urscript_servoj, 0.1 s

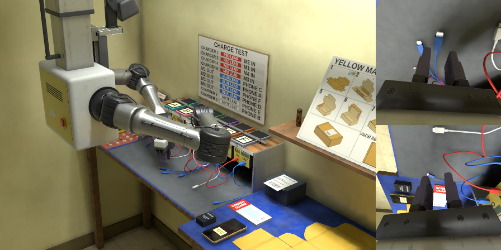R joints 74 68 -86 132 -102 86 -48, 374 -295 987, 0 0 -100, 93 36 0, 23. L joints 81 9 -112 110 -107 71 -130, 354 -38 880, 0 -1 -100, 83 56 0, 27. Torso joints 378. Camera -680 -1661 1854, 54 75 -39, 81 -58 0
servoj([1.2898, 1.1931, -1.5042, 2.2970, -1.7814, 1.4933, -0.8309]) # right
rq_move(193) # right
servoj([1.4145, 0.1588, -1.9601, 1.9236, -1.8748, 1.2404, -2.2690]) # left
rq_move(182) # left
set_torso([0.378])

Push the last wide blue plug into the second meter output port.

servoj([1.2634, 1.1317, -1.5596, 2.2852, -1.8489, 1.4539, -1.2591]) # right
servoj([1.4119, 0.1584, -1.9621, 1.9214, -1.8776, 1.2384, -2.2694]) # left
set_torso([0.379])
